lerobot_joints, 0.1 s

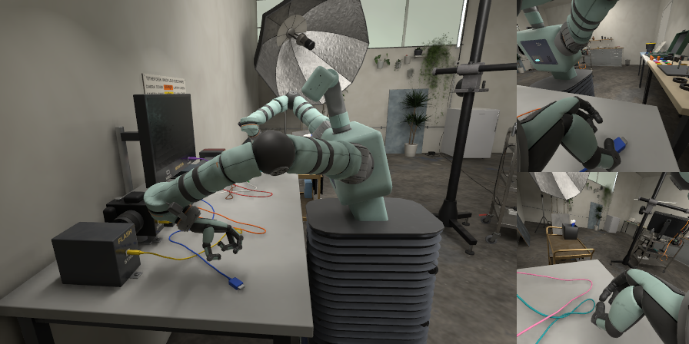R joints 144 83 -130 117 -140 143 -34, 444 -408 141, 29 -40 -87, -82 -58 0, 0, tips 14 32 90, 15 48 92, 5 36 62. L joints 113 75 -122 75 -121 156 -4, 426 463 63, -42 52 -74, 78 62 0, 18, tips 14 -18 90, 14 -61 92, 5 -36 62. Torso joints 133. Base. Camera 294 1010 423, 10 -96 -27, -99 -10 -2
{"right_j1.pos": 144.2, "right_j2.pos": 82.5, "right_j3.pos": -129.7, "right_j4.pos": 117.4, "right_j5.pos": -139.5, "right_j6.pos": 143.2, "right_j7.pos": -34.1, "right_grip.pos": 0, "right_thumb_x.pos": 14.3, "right_thumb_y.pos": 31.6, "right_thumb_z.pos": 90.1, "right_index_x.pos": 15.3, "right_index_y.pos": 47.7, "right_index_z.pos": 92.2, "right_middle_x.pos": 5.2, "right_middle_y.pos": 36.3, "right_middle_z.pos": 62.3, "left_j1.pos": 113.3, "left_j2.pos": 75.2, "left_j3.pos": -122.1, "left_j4.pos": 74.8, "left_j5.pos": -121.3, "left_j6.pos": 156.3, "left_j7.pos": -3.8, "left_grip.pos": 22, "left_thumb_x.pos": 13.9, "left_thumb_y.pos": -18.1, "left_thumb_z.pos": 90.1, "left_index_x.pos": 14.0, "left_index_y.pos": -61.1, "left_index_z.pos": 91.6, "left_middle_x.pos": 5.5, "left_middle_y.pos": -36.3, "left_middle_z.pos": 62.5, "t1.pos": 133.2, "forward.pos": 0.0, "left.pos": 0.0, "turn_left.pos": 0.0}

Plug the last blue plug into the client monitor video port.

{"right_j1.pos": 144.3, "right_j2.pos": 82.6, "right_j3.pos": -129.7, "right_j4.pos": 117.4, "right_j5.pos": -139.5, "right_j6.pos": 143.3, "right_j7.pos": -34.1, "right_grip.pos": 0, "right_thumb_x.pos": 15.0, "right_thumb_y.pos": 31.8, "right_thumb_z.pos": 90.8, "right_index_x.pos": 15.2, "right_index_y.pos": 47.4, "right_index_z.pos": 92.2, "right_middle_x.pos": 5.0, "right_middle_y.pos": 36.4, "right_middle_z.pos": 62.3, "left_j1.pos": 109.1, "left_j2.pos": 73.2, "left_j3.pos": -119.7, "left_j4.pos": 69.2, "left_j5.pos": -118.5, "left_j6.pos": 157.2, "left_j7.pos": -0.5, "left_grip.pos": 23, "left_thumb_x.pos": 13.9, "left_thumb_y.pos": -18.0, "left_thumb_z.pos": 90.1, "left_index_x.pos": 14.2, "left_index_y.pos": -60.7, "left_index_z.pos": 91.8, "left_middle_x.pos": 4.7, "left_middle_y.pos": -36.4, "left_middle_z.pos": 61.9, "t1.pos": 133.2, "forward.pos": 0.1, "left.pos": 0.1, "turn_left.pos": 0.0}
